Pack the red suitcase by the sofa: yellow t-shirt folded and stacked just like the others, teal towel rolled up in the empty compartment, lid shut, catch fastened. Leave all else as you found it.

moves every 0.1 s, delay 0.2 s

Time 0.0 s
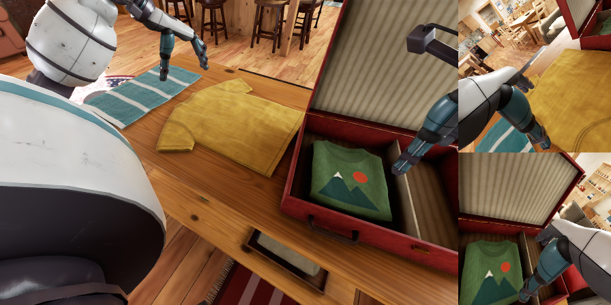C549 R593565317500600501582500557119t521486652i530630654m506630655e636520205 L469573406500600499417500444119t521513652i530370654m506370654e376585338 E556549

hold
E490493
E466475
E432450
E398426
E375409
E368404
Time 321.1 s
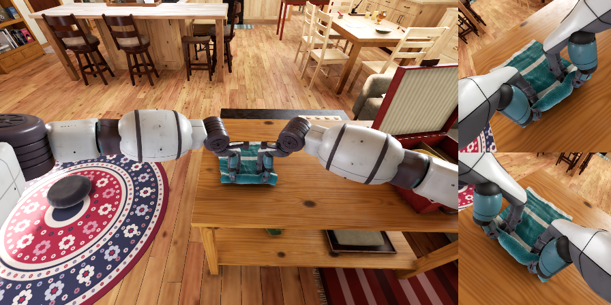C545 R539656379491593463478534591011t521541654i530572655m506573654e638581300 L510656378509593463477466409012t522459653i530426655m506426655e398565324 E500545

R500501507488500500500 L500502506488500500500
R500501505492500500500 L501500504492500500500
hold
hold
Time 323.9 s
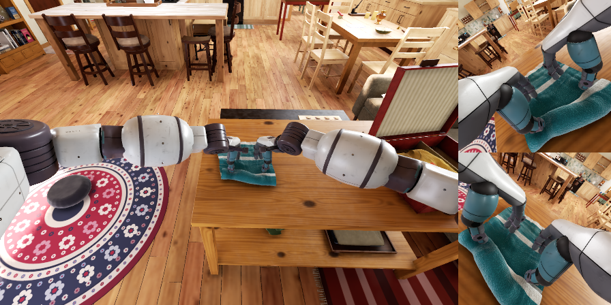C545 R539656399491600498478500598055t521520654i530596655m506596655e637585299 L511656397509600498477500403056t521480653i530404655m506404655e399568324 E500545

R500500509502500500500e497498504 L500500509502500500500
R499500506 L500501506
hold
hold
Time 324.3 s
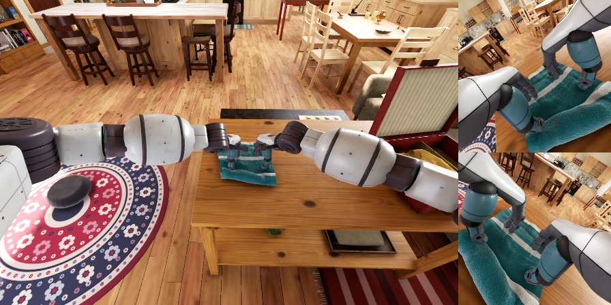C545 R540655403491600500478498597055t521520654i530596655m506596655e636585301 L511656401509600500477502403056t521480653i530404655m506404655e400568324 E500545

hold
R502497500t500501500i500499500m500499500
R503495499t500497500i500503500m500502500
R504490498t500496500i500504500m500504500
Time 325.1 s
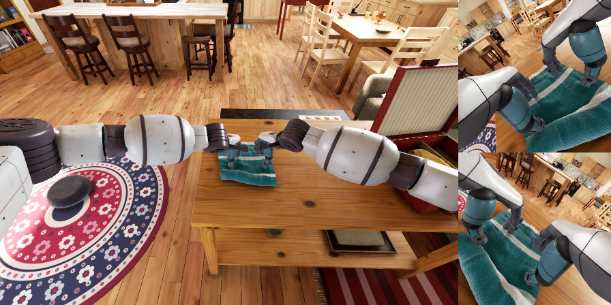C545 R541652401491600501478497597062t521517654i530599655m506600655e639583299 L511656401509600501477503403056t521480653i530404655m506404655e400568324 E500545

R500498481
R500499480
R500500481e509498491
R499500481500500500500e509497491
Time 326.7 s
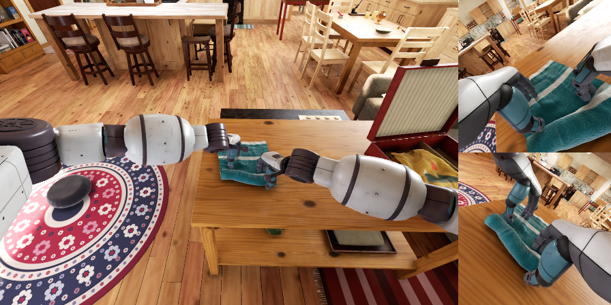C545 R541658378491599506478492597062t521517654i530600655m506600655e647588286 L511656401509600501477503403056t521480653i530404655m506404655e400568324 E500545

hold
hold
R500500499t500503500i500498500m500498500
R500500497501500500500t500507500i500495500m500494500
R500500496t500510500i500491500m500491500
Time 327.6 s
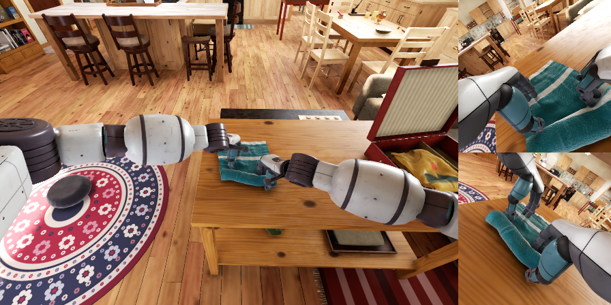C545 R541659377491599508478491597045t521526654i530591655m506591655e648588285 L511656401509600501477503403056t521480653i530404655m506404655e400568324 E500545

R499500496502500500500t500506500i500495500m500494500e502498498
R500500496t500504500i500494500m500494500
R500500496502500500500t501506498i500495499m500497499
R500501496t502518494i499488496m500493497
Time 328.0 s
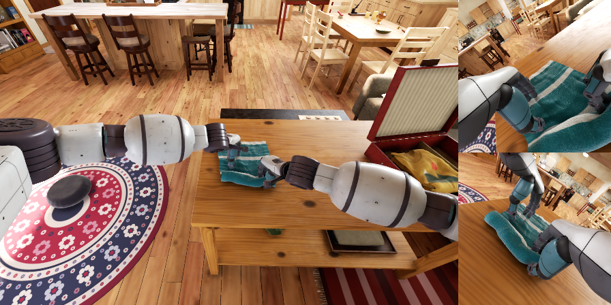C545 R541660375491599510478488597020t521538654i530579655m506578655e649588283 L510656401509600501477503403056t521480653i530404655m506404655e400568324 E500545

R500501496502500500500t503527491i499483494m501491496
R500500496502500500500t502519494i500488496m501493498
R499500495502500500500t502515495i500490497m500496499
R499500496503500500500t501512496i500491498
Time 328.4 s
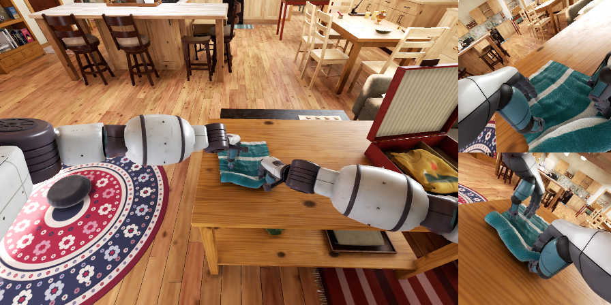C545 R541660374491599512478486597007t522545652i529573653m506573653e649589282 L511656401509600501477503403056t521480653i530404655m506404655e400568324 E500545

R500500496503500500500t501510497i500493498m500497499
R500501496504500500500t500507498i500494498
R500500496504500500500t500505499i500496499m500498500
Rt500503500i499497500m500499500
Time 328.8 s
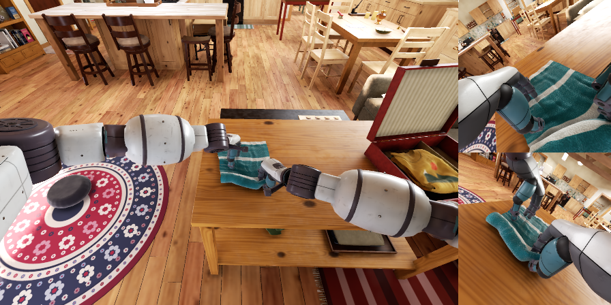C545 R541660373491598516478483596008t522545652i530573654m506573654e650590280 L511656401509600501477503403056t521480653i530404655m506404655e400568324 E500545

Rt500502500i500498500
R500499502495500500500t500501500
R500497505491500500500
R500495508488500500500
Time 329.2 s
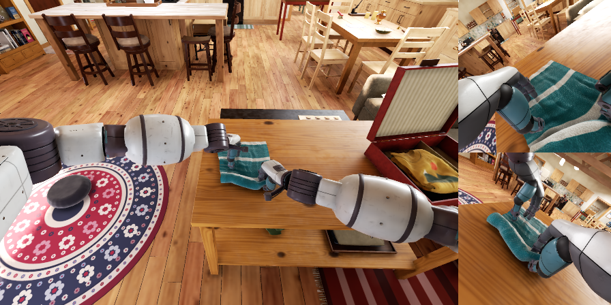C545 R541659372491598519478480595010t522544653i530574655m506574654e650591279 L511656401509600501477503403056t521480653i530404655m506404655e400568324 E500545

R500497508486500500500t500501500
R500497508485500500500i500499500m500499500
R500497509485500500500
R500498510484500500500e490487522
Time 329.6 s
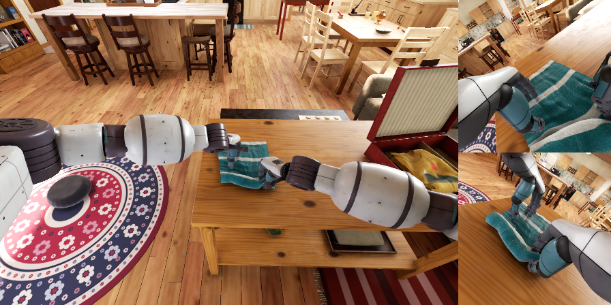C545 R541658374491600502478497598011t522542654i530574655m506573654e648586286 L511656401509600501477503403056t521480653i530404655m506404655e400568324 E500545

R500499510484500501500e488488522
R500499507489500500500m500499500
hold
hold
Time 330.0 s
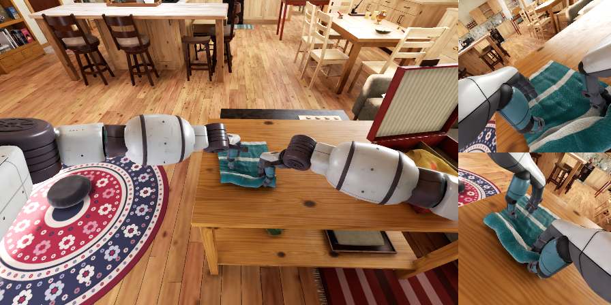C545 R541658376491598483478515596012t522541654i530574655m506573654e644583293 L511656401509600501477503403056t521480653i530404655m506404655e400568324 E500545

hold
hold
hold
R500500502501500500500
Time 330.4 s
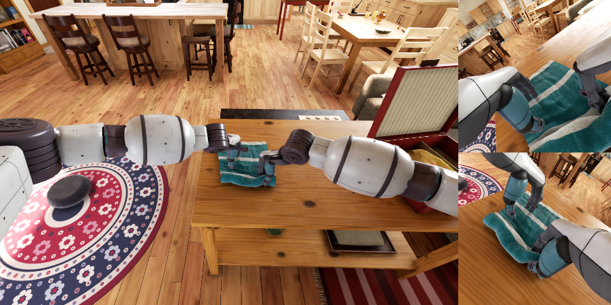C545 R540658377491597479478519596011t522541654i530574655m506573654e643582294 L511657401509600501477503403056t521480653i530404655m506404655e400568324 E500545

R501499504503500500500t500498500i500503500m500504500
R501499506505500500500t500489500i500512500m500513501
R500499507505500500500t500481500i500520500m500516500
R500499508505500500500t500482500i500518500m500517500
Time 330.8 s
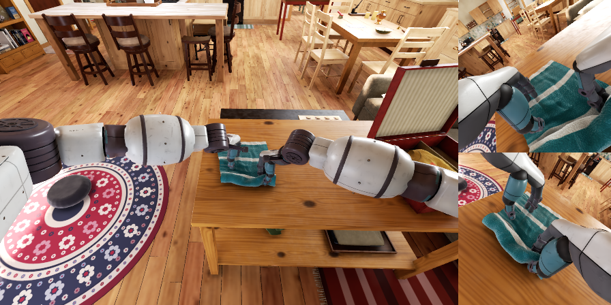C545 R541658378491598481478516596014t522540654i530576655m506575654e644583294 L511657401509600501477503403056t521480653i530404655m506404655e400568324 E500545

R500499509505500500500t500488499m500512499
R500499509505500500500
R500499509505500500500m500503500
R501499510505500500500
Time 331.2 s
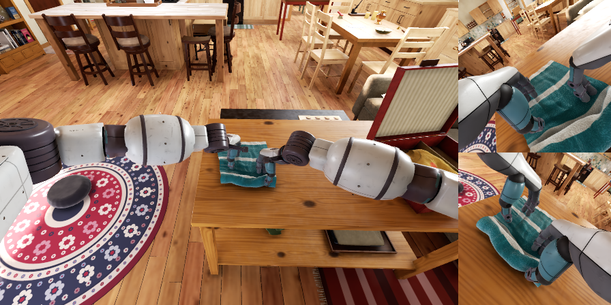C545 R541657381491599488478510597053t521521653i530595655m506594654e643584294 L511657401509600501477503403056t521480653i530404655m506404655e400568324 E500545

R501500511505500500500
R500500513505500500500
R500500514505500500500
R500499515504500500500
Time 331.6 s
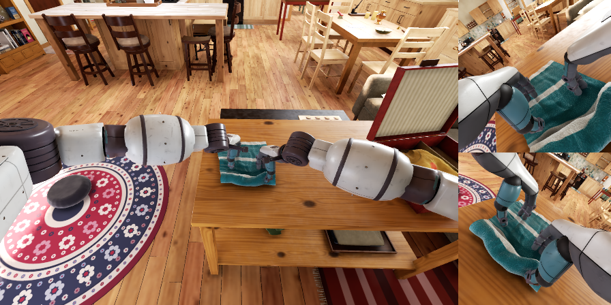C545 R541657386491599495478503598055t522520653i530596655m506596654e643585294 L511657401509600501477503403056t521480653i530404655m506404655e400568324 E500545

R500499515504500500500
R500499515e496498506
R501500514
R500499513501500500500
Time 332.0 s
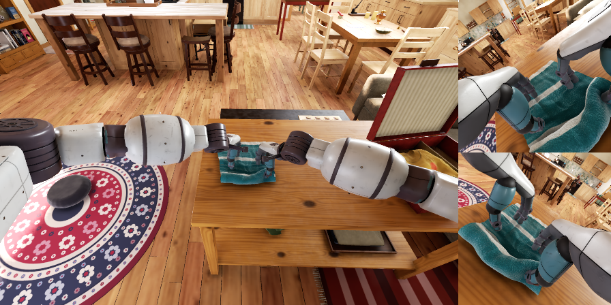C545 R541657392491600500478498598055t522520653i530596655m506596654e641585295 L511657401509600501477503403056t521480653i530404655m506404655e400568324 E500545

R500501511501500500500
R500500510502500500500
R501500510
R500500510502500500500
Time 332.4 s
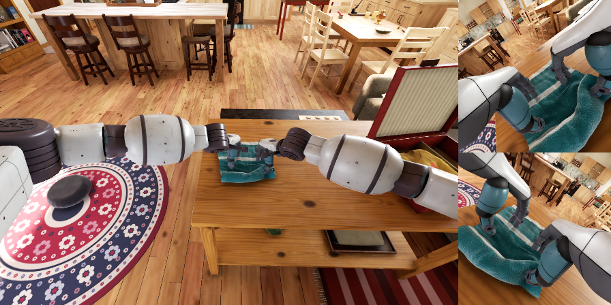C545 R541657397491600501478497598055t522520653i530596655m506596654e639585297 L511657401509600501477503403056t521480653i530404655m506404655e400568324 E500545

R500500511
hold
hold
hold
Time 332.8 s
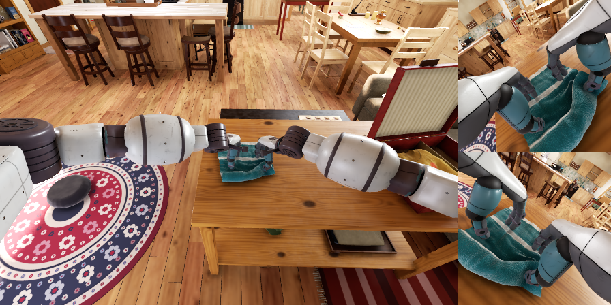C545 R541657401491600503478495597055t522520653i530596655m506596654e638586298 L511657401509600501477503403056t521480653i530404655m506404655e400568324 E500545

hold
R500498500 L499498500
R499495500 L499496500501500500500
R498491500501500500500 L498493499
R498488499 L498492498502500500500
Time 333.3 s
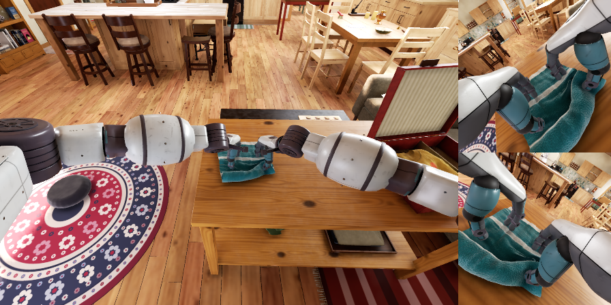C545 R541656401491600503478495597055t522520653i530596655m506596654e638585298 L510656401509600501477503403056t521480653i530404655m506404655e400568324 E500545

R498486497502500500500 L498490496503500500500
R498486494503500500500 L499489493505500500500
R499490491504500500500 L500490489506500500500
R499493489505500500500e509499491 L500492486506500500500
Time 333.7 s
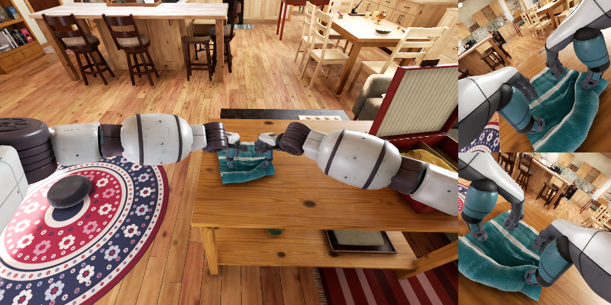C545 R540651401491599506478493597055t522520653i530596655m506596654e639584297 L510653400509600504477506403056t521480653i530404655m506404655e397567323 E500545

R500495488506500500500e509500490 L499495484506500500500
R500496488506500500500 L500497483506500500500
R500498487505500500500 L500499483505500500500e492505494
R500499487505500500500 L500498483505500500500e493504494
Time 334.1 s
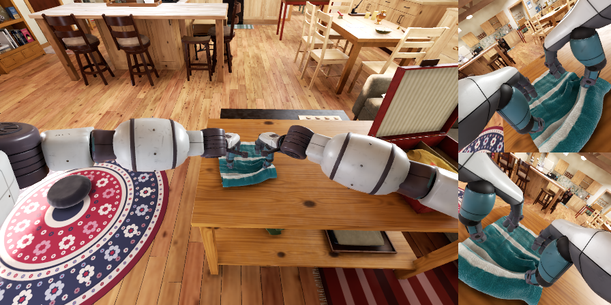C545 R540648397491599512478486597055t522520653i530596655m506596654e642584295 L509650396509599512477514404056t521480653i530404655m506404655e394569321 E500545

R500500487507500500500 L500499483506500500500e493507493
R499501486508500500500 L500501482508500500500e493512492
R500502484509500500500 L500503481510500500500e493515491
R500501485510500500500 L500502482510500500500
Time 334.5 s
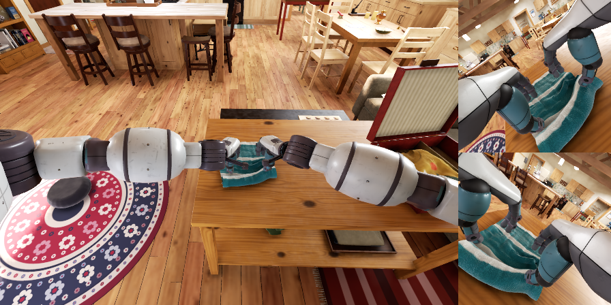C545 R540648392491597522478477595055t522520653i530596655m506596654e646587288 L510649388509597521477523405056t521480653i530404655m506404655e390573317 E500545

R500501486510500500500 L500502484509500500500
R499502488508499500500 L500503487508500500500
R500501491506499500500 L500503490506500500500
R500501494504500500500 L500501494504500500500
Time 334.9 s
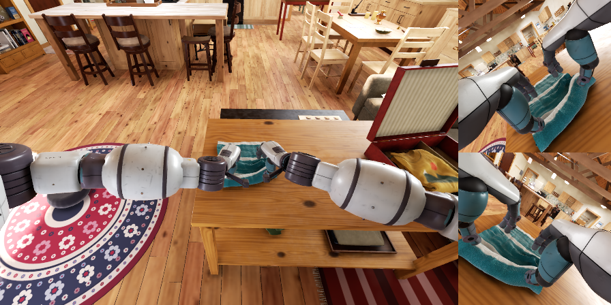C545 R540648387491594533479466592055t522520653i530596655m506596654e648591283 L509649383509594532477534409056t521480653i530404655m506404655e388577314 E500545

L500501497
hold
hold
R500500500
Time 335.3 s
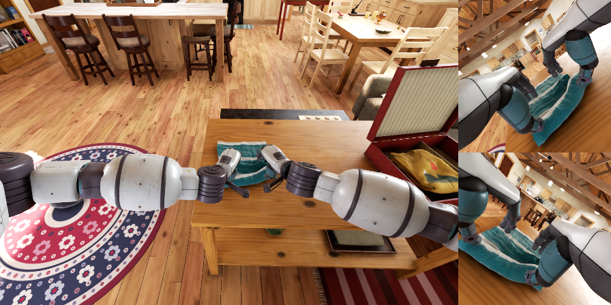C545 R540648385491592538478461589055t522520653i530596655m506596654e649593279 L509650380509592538477539411056t521480653i530404655m506404655e388580312 E500545

hold
R500500500t500499500i499501500m500501500 L500500499t500501500i500499500m500499500
R500501501498500500500 L500500497498500500500
R500502501496500500500 L500501495497500500500
R500502502495500500500 L500501493495500500500
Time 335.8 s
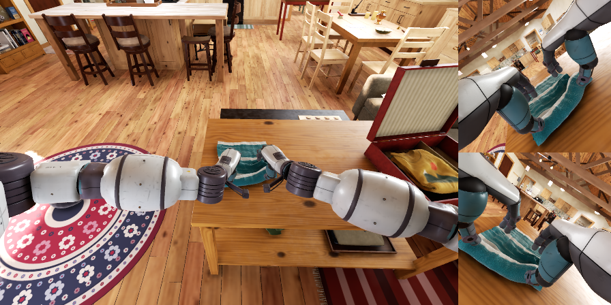C545 R540648385491592538478461590056t522520653i530596655m506596654e649593280 L509650379509592537477539411057t521481653i530404655m506403655e387580312 E500545

R500504502493500500500 L500503491493500500500e500492503
R500506502491500500500 L500504491491500500500
R500508502491500500500 L500506493491500501500
R500512501493500500500e497495509 L500510495492500501500
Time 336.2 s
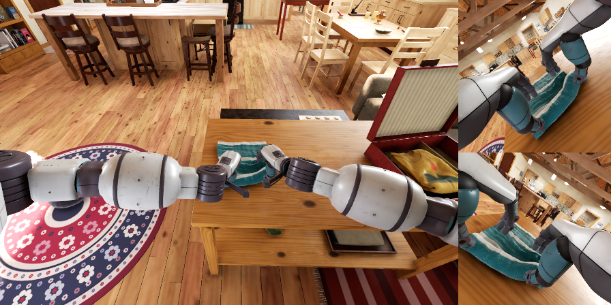C545 R540650385491595529478470593056t522519653i529596655m506597654e648591283 L509651376509595530478531408058t521481653i530403655m506403655e387578313 E500545

R500512500495500500500 L500511498494500500500
R500512500496500500500 L500512499496500500500
R500512499497500500500 L500512499497500500500
R500511499498500500500 L500511499
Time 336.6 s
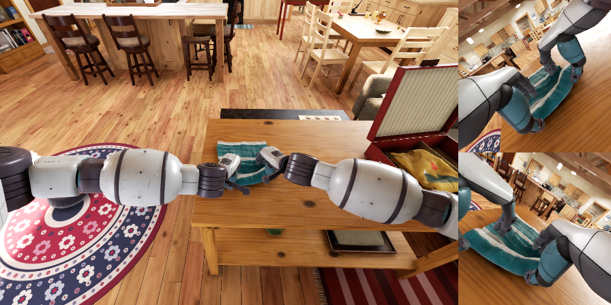C545 R540655385491597521478477595056t522519653i529596655m506597654e647590285 L509655374509597521478522405058t521481653i530403655m506403655e388578314 E500545

R500508498498500500500 L500509500498500500500
R500505499 L500506500
R500503500 L500503500
R500502500
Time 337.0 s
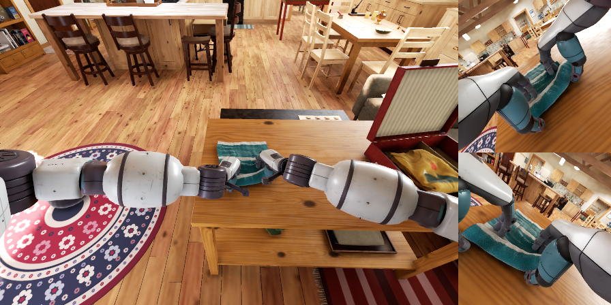C545 R540658385491598519478480596056t522519653i529596655m506597654e646591285 L509659374509598518477520405058t521481653i530403655m506403655e389580313 E500545

L500501500
Le500497502
hold
hold
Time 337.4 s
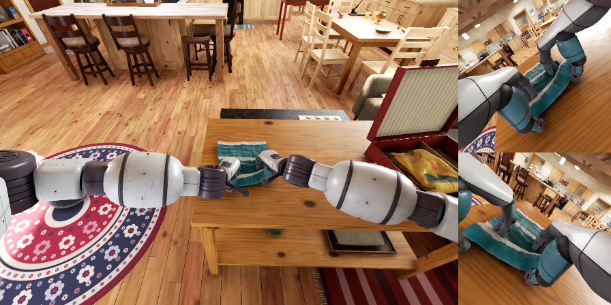C545 R540658385491598519478480596057t522519653i529596655m506597654e646591285 L509660374509598518477520405058t521481653i530403655m506403655e389580313 E500545

R500500500t500502500i500497500m500498500 Lt500498500i500502500m500502500
R500500499t500505500i500494500m500495500 L500500499t500494500i500505500m500505500
R500501498501500500500 L500500498501500500500i500505500m500506500
R500501497502500500500t500504500i500494500m500495500 L500500497502500500500t500495500i500505500m500506500
R500501497502500500500t500504500i500494500m500495500 L500500498503500500500t500496500i500506500m500506500
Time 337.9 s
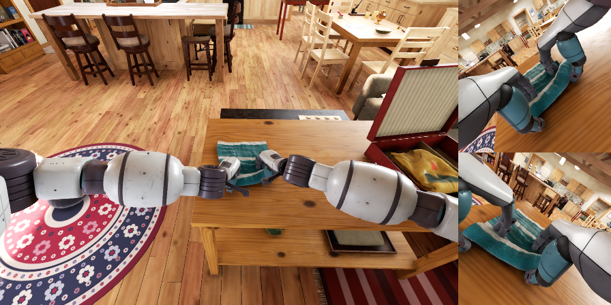C545 R540658384491598519478480596053t522521653i529594655m506595654e646591285 L509659374509598518477520405054t521479653i530405655m506405655e389579314 E500545

R500499498503500500500i500494500m500495500 L501500498503500500500t500496500i500506500m500506500
R499499498503500500500t500503500i500494500m500495500 L501501498503500500500t500496500i500506500m500506500
R499500497503500500500t500503500i500494500m500495500 L500501497503500500500t500495500i500506500m500506500
R499501497503500500500t500504500i501494500m500495500 L500500497503500500500t500495500i500506500m500506500
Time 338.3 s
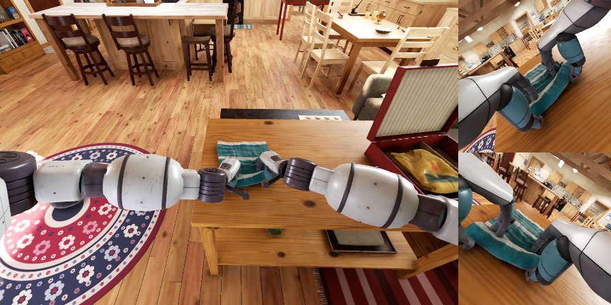C545 R540658383491597522478477595040t522526653i529585655m506588655e647592283 L509659373509597522477523405039t522473654i530413655m506414655e389581313 E500545

R500501498504500500500i501493500m500495500 L500500497504500500500t500495500i500506500m500506500
R500500498505500500500t499504500i500493500m500495500 L500500497505500500500t500495500i500506500m500506500
R500500497505500500500t499504500i500493500m500495500 L500501497505500500500t500495500i500506500m500506500
R500501496505500500500t500504500i500493499m500495500 L500501498505500500500t500495500i500506500m500506500
